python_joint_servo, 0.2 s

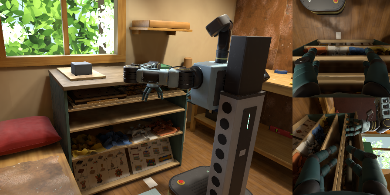R joints 46 82 -91 135 -119 -18 170, 370 -88 730, 50 86 -14, 7 12 99, 21, tips 19 -18 131, 19 19 131, -19 19 131, -19 -19 131. L joints 89 48 -89 110 90 -91 -30, 446 168 735, 0 0 -100, 2 100 0, 112, tips 18 66 131, 19 -66 131, -19 -66 131, -19 66 131. Torso joints 466. Base. Camera -752 958 1180, 81 -50 -29, -51 -86 4
right.servo_j([0.794, 1.429, -1.593, 2.363, -2.080, -0.307, 2.974])
right.gripper.move(0.021)
right.move_thumb(0.019, -0.018, 0.131)
right.move_index(0.019, 0.019, 0.131)
right.move_middle(-0.019, 0.019, 0.131)
right.move_ring(-0.019, -0.019, 0.131)
left.servo_j([1.558, 0.845, -1.551, 1.917, 1.562, -1.581, -0.517])
left.gripper.move(0.112)
left.move_thumb(0.018, 0.066, 0.131)
left.move_index(0.019, -0.066, 0.131)
left.move_middle(-0.019, -0.066, 0.131)
left.move_ring(-0.019, 0.066, 0.131)
torso.move(0.466)
base.move(0.000, 0.000, 0.000)

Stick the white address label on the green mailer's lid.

right.servo_j([0.788, 1.418, -1.596, 2.351, -2.079, -0.311, 2.965])
right.gripper.move(0.022)
right.move_thumb(0.019, -0.019, 0.131)
right.move_index(0.019, 0.020, 0.131)
left.servo_j([1.550, 0.847, -1.553, 1.919, 1.554, -1.575, -0.517])
left.gripper.move(0.111)
left.move_index(0.019, -0.065, 0.131)
torso.move(0.439)
